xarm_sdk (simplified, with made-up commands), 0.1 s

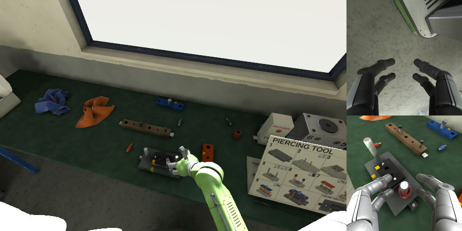R 437 -11 931, 57 43 -70, 60 -80 1, 52, tips 19 -34 147, 18 34 147, -18 34 147, -18 -33 147. L -23 365 574, -31 -1 -95, -60 -78 20, 39, tips 18 28 147, 18 -28 146, -18 -28 146, -18 28 147. Base. Head 0 50. Camera 108 1 1643, 64 0 -77, 0 -100 0
right.set_servo_cartesian([437.2, -11.3, 931.2, 179.4, -45.6, 37.6])
right.set_gripper_position(351)
right.move_thumb(18.6, -34.0, 146.9)
right.move_index(18.4, 34.1, 146.9)
right.move_middle(-18.4, 33.5, 146.6)
right.move_ring(-18.4, -33.2, 146.5)
left.set_servo_cartesian([-22.6, 365.1, 574.1, 168.2, 13.7, -40.4])
left.set_gripper_position(265)
left.move_thumb(18.4, 27.8, 146.8)
left.move_index(18.4, -27.5, 146.3)
left.move_middle(-18.4, -27.5, 146.3)
left.move_ring(-18.4, 28.1, 146.6)
base.move(0.0, 0.0, 0.0)
head.move(0.1, 50.0)

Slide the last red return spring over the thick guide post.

right.set_servo_cartesian([421.3, -23.9, 947.7, 179.4, -45.5, 36.9])
right.set_gripper_position(293)
right.move_thumb(18.6, -25.0, 145.0)
right.move_index(18.4, 22.1, 143.9)
right.move_middle(-18.4, 21.5, 143.5)
right.move_ring(-18.4, -21.6, 143.5)
left.set_gripper_position(269)
left.move_thumb(18.4, 28.0, 146.9)
left.move_index(18.4, -27.8, 146.7)
left.move_middle(-18.4, -27.8, 146.7)
left.move_ring(-18.4, 28.2, 146.2)
